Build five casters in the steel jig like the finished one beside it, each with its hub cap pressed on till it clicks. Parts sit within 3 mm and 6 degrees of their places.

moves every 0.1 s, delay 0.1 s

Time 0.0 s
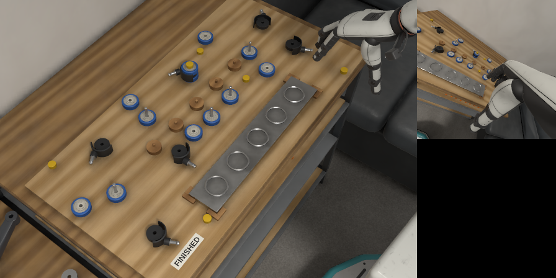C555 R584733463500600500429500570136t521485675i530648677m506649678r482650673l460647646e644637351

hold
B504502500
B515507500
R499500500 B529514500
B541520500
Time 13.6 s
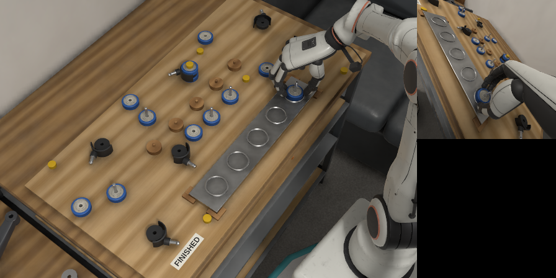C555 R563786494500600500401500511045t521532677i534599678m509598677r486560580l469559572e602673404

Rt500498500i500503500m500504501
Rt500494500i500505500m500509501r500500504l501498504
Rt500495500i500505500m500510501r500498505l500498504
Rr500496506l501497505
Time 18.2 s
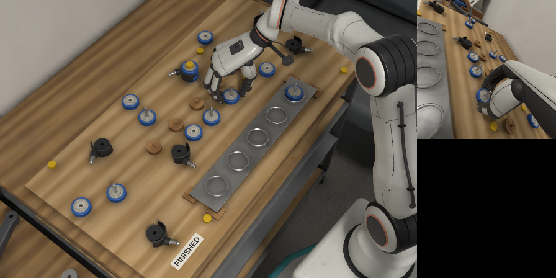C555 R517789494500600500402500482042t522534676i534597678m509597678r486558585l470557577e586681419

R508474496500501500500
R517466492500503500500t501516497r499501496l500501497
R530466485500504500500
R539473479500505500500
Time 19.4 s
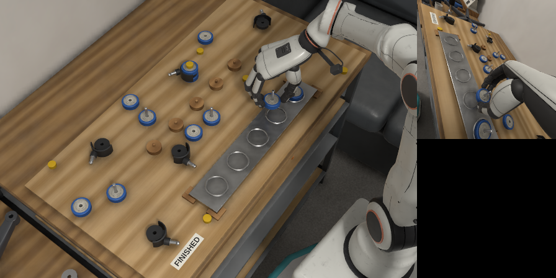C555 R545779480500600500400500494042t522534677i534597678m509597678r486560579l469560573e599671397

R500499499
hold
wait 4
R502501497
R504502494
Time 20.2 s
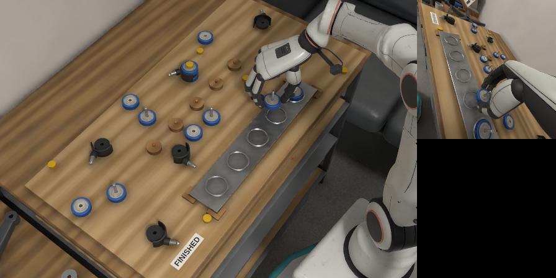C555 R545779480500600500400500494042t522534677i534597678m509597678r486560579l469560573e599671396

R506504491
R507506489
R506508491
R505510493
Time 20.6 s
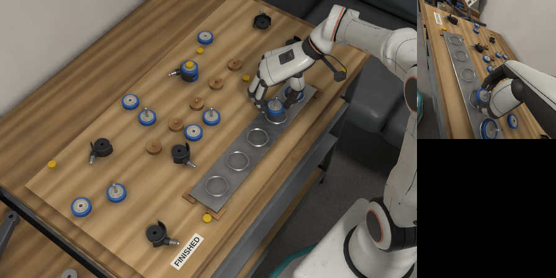C555 R548783476500600500400500494042t522534677i534597678m509597678r486560579l469560573e600670394

R503509496
R501507498
R500505500
R500503500
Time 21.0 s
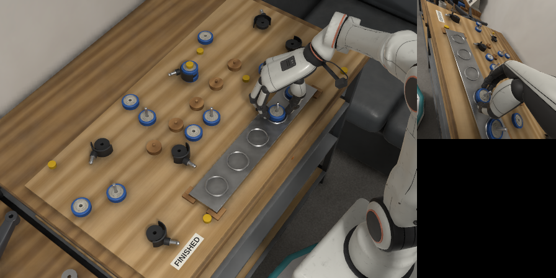C555 R548786475500600500400500494042t522533677i534597678m509597678r486560579l469560573e600670395

hold
hold
Rt500508499i500497500m500495499
Rt500499500i500499500m500499500
Ri500501500m500501500
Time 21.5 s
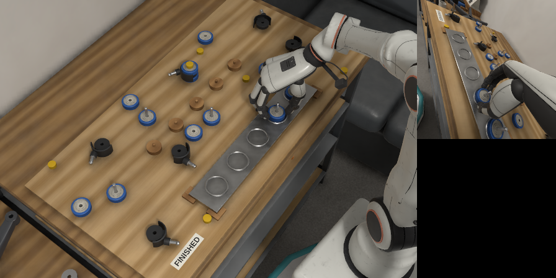C555 R548786475500600500400500494043t521532677i534597678m509596678r486560579l469560573e600670395

Rt500499500i500502500m500502500
Rt500499500i500503500m500503500
Rt500498500i500503500m500504501
Rt500494500i500508500m500511501r500500504l501497503
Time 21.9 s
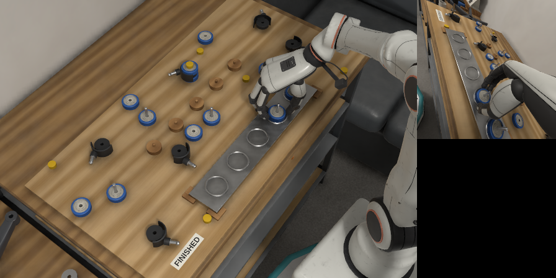C555 R548786475500600500400500494048t521530677i534600678m509598677r486560579l469560573e600670395

R500501499500499500500t500495500m500512501r500498505l500498504
Rt500498500m500509500r500496506l501497507
R500496500m500501500r500498508l501499505
R501489500m500498500r500500506
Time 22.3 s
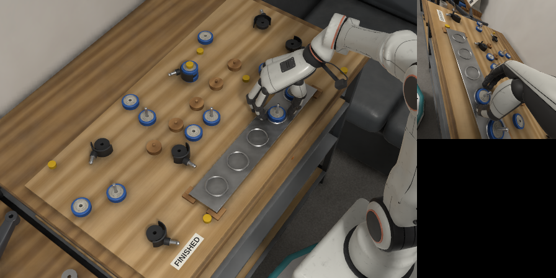C555 R548786475500600500400500493061t521525677i534606678m509610678r486557586l469556579e600670395

R498479500500501500500r500501505l501500502
R494469500r500500503l500500502
R482465499500502500500r500500503l500500502
R465467499500504500500l500500502
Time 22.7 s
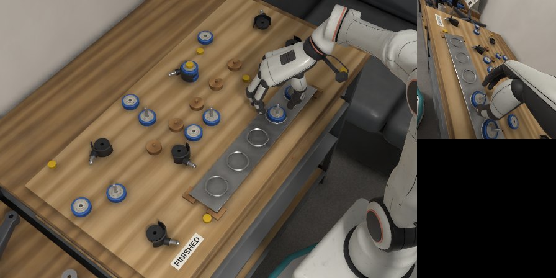C555 R546776475500600500400500494060t521526677i534607678m509607678r486557592l469556582e600669390

R451479499500506500500r500500501
R442494499500507500500l501499502
R442503499500507501500
R447505500501506501500
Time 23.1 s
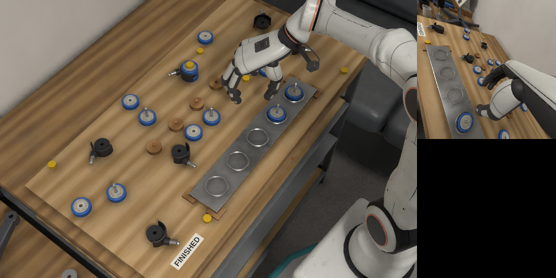C555 R524769475501600499400501503060t521526677i534607678m509607678r486557594l469555584e596670392

R456505499501505502500
R466506499501504502500
R477506500501503502500
R487507500501502502500
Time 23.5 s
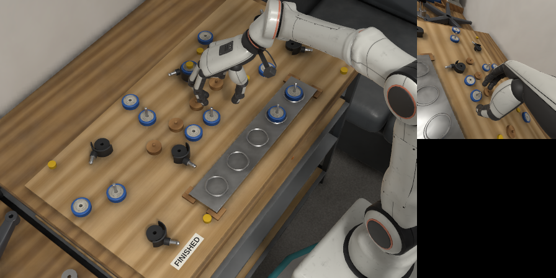C555 R506772475501600499401502510060t521526677i534607678m509607678r486557594l470555585e591671396

R495505500
hold
hold
hold
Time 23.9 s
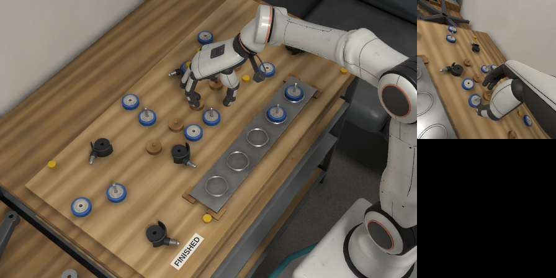C555 R503773475500600500401500512060t521526677i534607678m509607678r486557594l470555585e590672396

R501500499
hold
hold
hold
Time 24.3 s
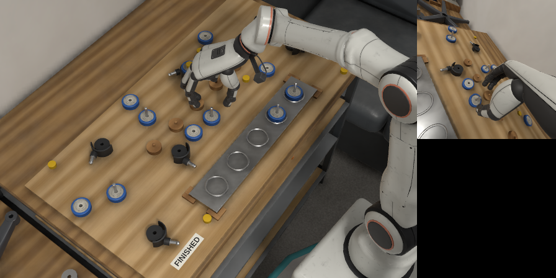C555 R503774475500600500401500512060t521526677i534607678m509607678r486557594l470555585e590672396

R501500500
hold
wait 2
R501501500500498500500
R501505500500496500500
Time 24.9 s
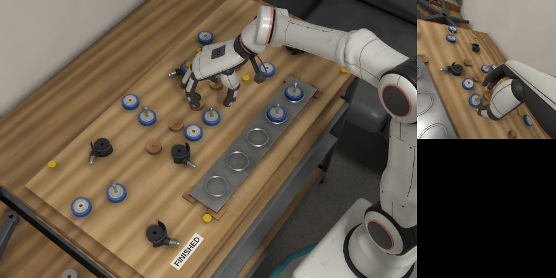C555 R503774475500600500401500510060t521526677i534607678m509607678r486557594l470555585e590672396

R501513500500492500500
R501520499500490500500
R501523500500493500500
R501522500500497500500t500504500i500496500m500496500
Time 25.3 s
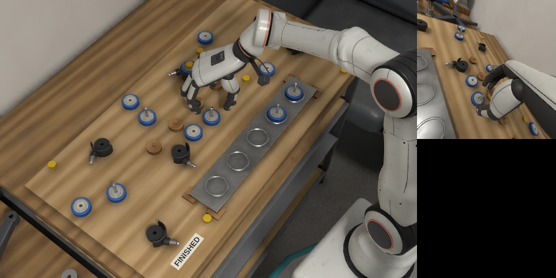C555 R503782475500600500400500499060t521526677i534607678m509607678r486557594l470555585e587674402

R501519499t500506500i500494500m500494500
R501515499i500494500m500494500
R501510499t500505500i500494500m500494500
R501505500t500505500i500494500m500494500
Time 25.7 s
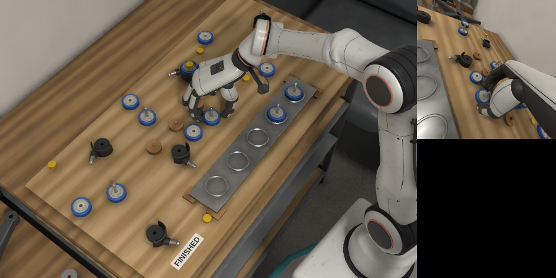C555 R503790475500600500400500498045t522532677i534599678m509599678r486557594l470555585e585675405

R501502500t500505500i500494500m500494500
Rt500504499i499498499m500498499
Rt500510498i499496499m500496498r500500497l500501497
Rt501515496i499494498m500494497r500500496l501501496
Rt501516496i499493498m500493497r500500496
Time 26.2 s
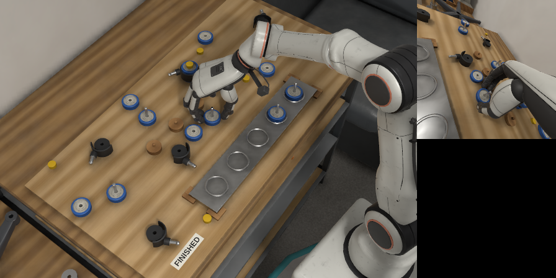C555 R503790475500600500400500498043t522534677i534597678m509598678r486557592l470556583e585675405

Ri499491498m500492497r500500496l501501496
Rm500492498r500500496
Rr500500496l501501497
R501498499t501516497r500501496l500501497
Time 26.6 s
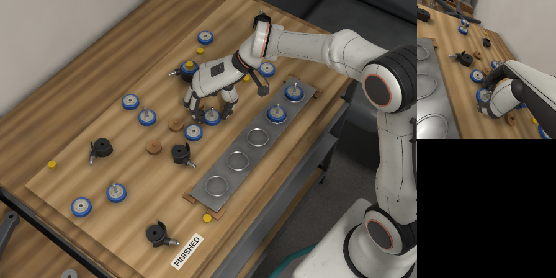C555 R504790475500600500400500498042t522534676i534597678m509598678r486557587l470557578e585675405

R501494499
R503487499r499501496l500501497
R508475497500501500500
R514466493500502500500r500501497l500501497
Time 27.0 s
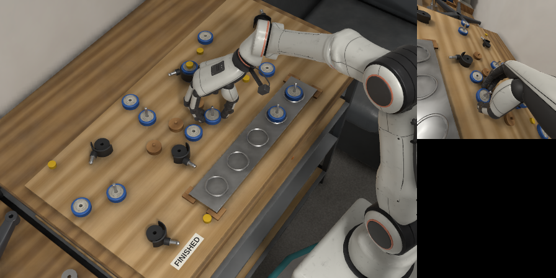C555 R504786475500600500400500498042t521534676i534597678m509598678r486558582l470558574e587674402

R527465486500504500500
R540470481499505500500r500502498
R545483479499506500500
R543497480499506499500
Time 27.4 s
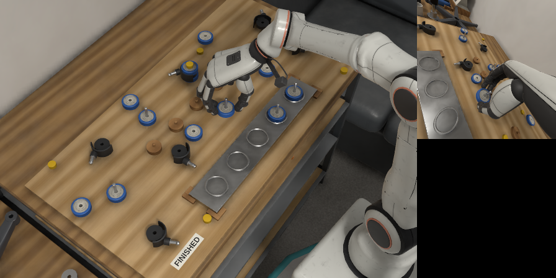C555 R520772467499600501400499506042t521534677i534597678m509598678r486560580l469559572e598669386

R534509483499505499500
R523516488499503499500
R513515494
R507511498
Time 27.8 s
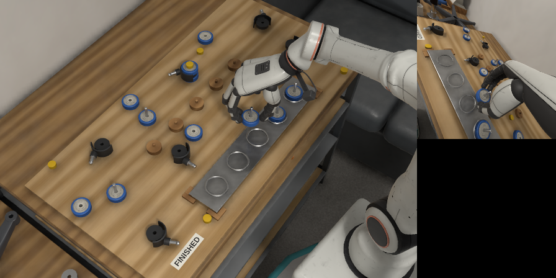C555 R531777462499600500401499511042t521534677i534597678m509598678r486560579l469559572e603668378

R502505499
R501502499500500499500
hold
hold
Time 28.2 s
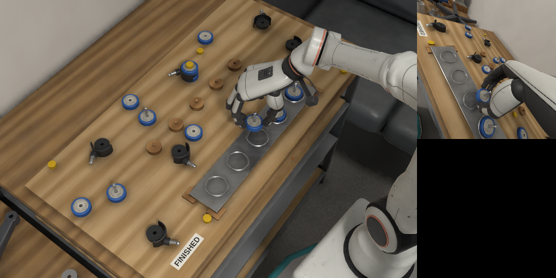C555 R532779462500600500401500511042t521534677i534597678m509598678r486560579l469559572e602668379

R500499500
hold
R500499500
hold
R500499500
hold
R500499500
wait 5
R502501497
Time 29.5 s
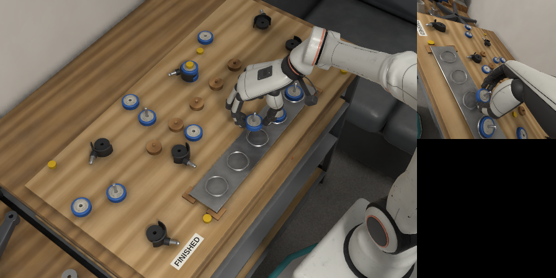C555 R531779462500600500401500511042t521534677i534597678m509598678r486560579l469559572e602668379

R503502494
R505504491
R506506489
R506508489
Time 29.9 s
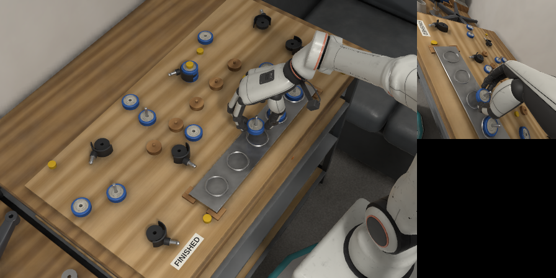C555 R533781458500600500401500511042t521534677i534597678m509598678r486560579l469559572e603668376

R505509491
R503509496
R501508499
R500506500
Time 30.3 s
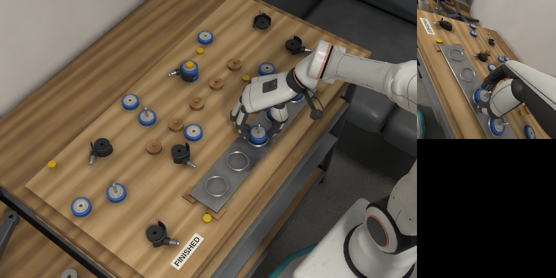C555 R534785456500600500401500511042t521534677i534597678m509598678r486560579l469559572e604668376

R500503500
hold
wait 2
Rt501508499i499496499m500496499
R500500500500499500500t500499500i500499500m500499500
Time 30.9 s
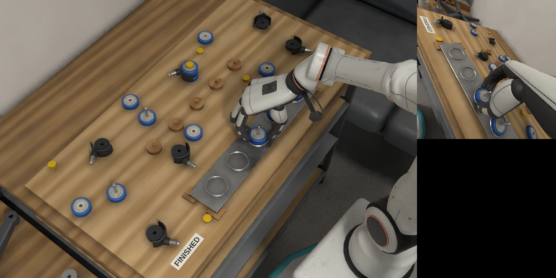C555 R534786456500600500401500511042t521534677i534597678m509598678r486560579l469559572e603668376

Ri500501500m500501500
Rt500499500i500502500m500502500
Rt500499500i500503500m500503500
Rt500498500i500503500m500503500
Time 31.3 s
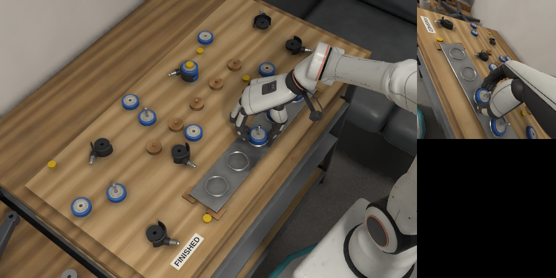C555 R534786456500600500401500511046t521531677i534599678m509599678r486560579l469559572e603668377

Rt500494500i500507500m500509500r500500504l501498504
Rt500495500m500509500r500498505l500498505
Rt500497500m500505500r500496506l501498508
R501498499m499500500r500498508l501498506
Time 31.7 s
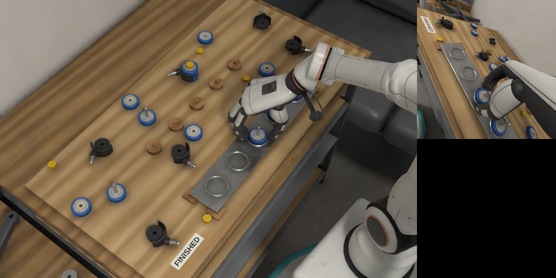C555 R534786456500600500401500511059t521526677i534606678m509608678r486558585l469557578e603668377

R501494499i499501500m500498500l500500504
R500488500r500501505l500500502
R497477501r500500503l500500503
R491469502
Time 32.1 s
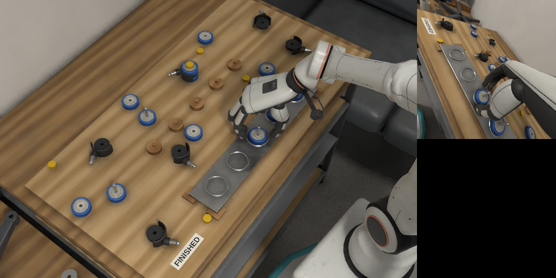C555 R534780456500600500401500511059t521526677i533607678m509606678r486557592l469556583e604668374

R478466506500499500500r500500501
R465470509499498500500
R453483512499498500500
R446496514500498500500
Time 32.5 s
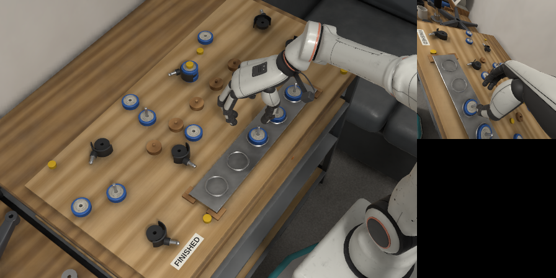C555 R522769459500600500400500509059t521526677i533607678m509606678r486557593l469556584e602668379

R444502514500497501500
R444502514
R443502515501498502500
R443502514501497502500
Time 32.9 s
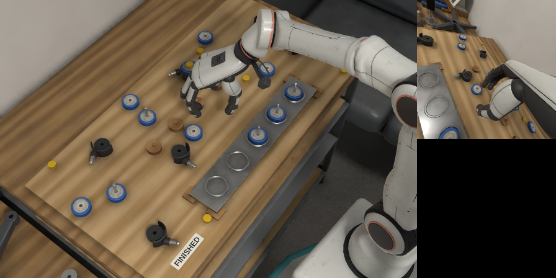C555 R494769466502600499400502504059t521526677i533607678m509606678r486557593l469556584e588671395

R444502514501497502500
R447502514501498502500
R452502512501498502500
R459502511
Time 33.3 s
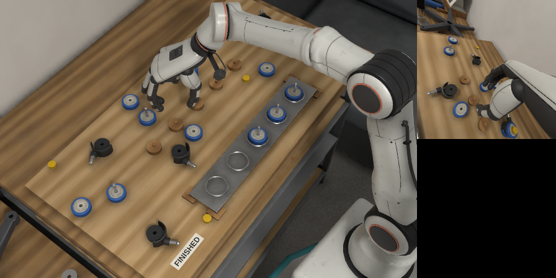C555 R473770472502600499400502501059t521526677i533607678m509606678r486557593l469556584e573679407

R467503509501499502500
R476505506
R485506504
R493505503501500502500
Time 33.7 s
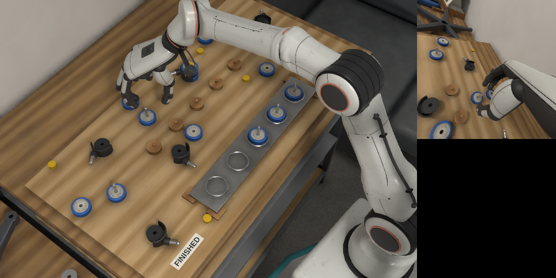C555 R459773475502600499400502499059t521526677i533607678m509606678r486557593l469556584e565686412

hold
hold
R501498500500500501500
R501499500
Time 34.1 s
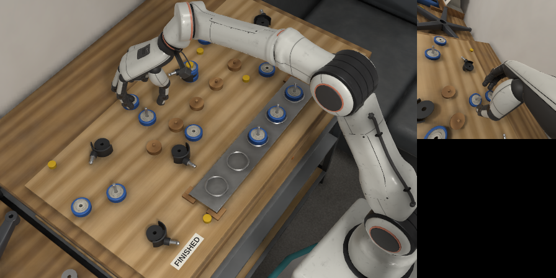C555 R458773475500600500400500499059t521526677i533607678m509606678r486557593l469556584e565686412

R501500500
R501504500
R501508500
R501516500
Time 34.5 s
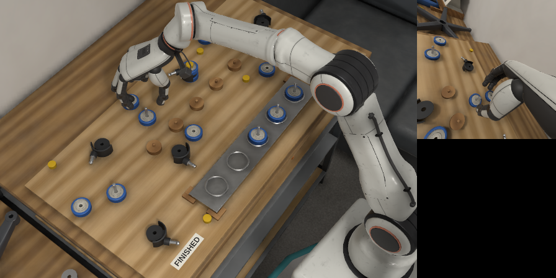C555 R458775476500600500400500499059t521526677i533607678m509606678r486557593l469556584e564686413

R501521500
R501523500
R501521500t500504500i500497500m500497500
R501517500t500506500i500495500m500495500
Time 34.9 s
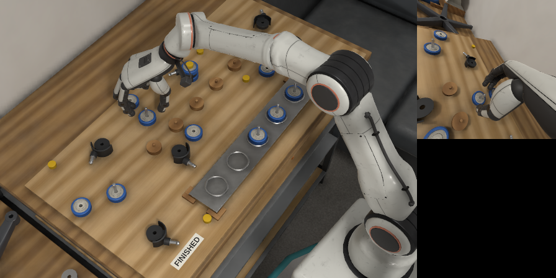C555 R458785476500600500400500499058t521527677i533606678m509606678r486557593l469556584e563688414

R501513500i500495500m500495500
R501508500t500505500i500495500m500495500
R501504499t500504500i500495500m500495500
R501501499t500504500i500495500m500495500
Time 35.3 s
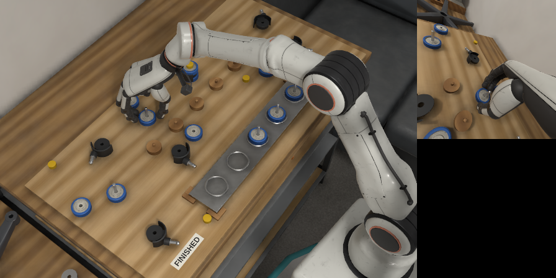C555 R458790476500600500400500499045t521533677i533599678m509599678r486557593l469556584e562689415

Rt500501500i500499500m500499500
Rt501507498i500498499m500498499r500500498l501500499
Rt501513497i499495499m500495498r500500496l501501496
Rt501516497i499493499m500493498r500500496
Rt501514497r500500496l501501496
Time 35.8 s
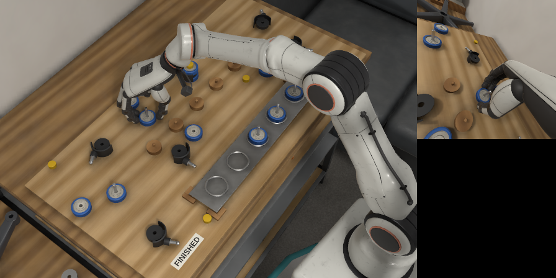C555 R458790476500600500400500499043t522534676i533598678m509599678r486557590l470557581e562689415

Rt501515497i499492498m500492498r499500496l501501497
Rr499500496l500501497
R501498500r500501496l500501497
R502494499
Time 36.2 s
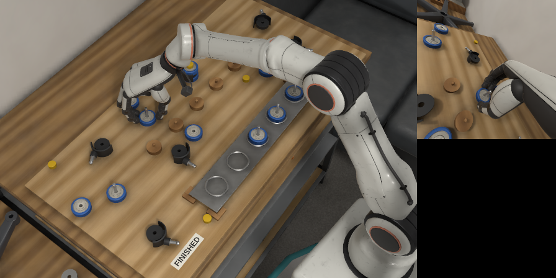C555 R458790476500600500400500499042t522534676i533598678m509598678r486557585l470558577e562689415

R504487498r500501496l500501497
R509477495
R515470492500499500500r499501497l500501497
R525465487
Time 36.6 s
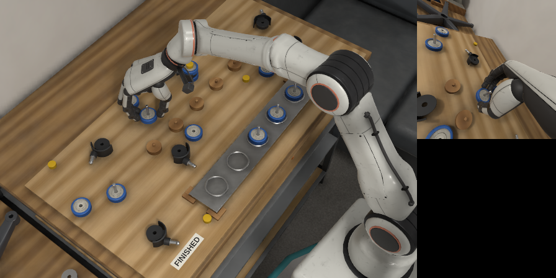C555 R461781474500600500400500498042t522534676i533598678m509598678r486558581l469559574e566685411

R535468481r500502499
R544479476500499500500
R549493472r500502499
R552499471499499499500
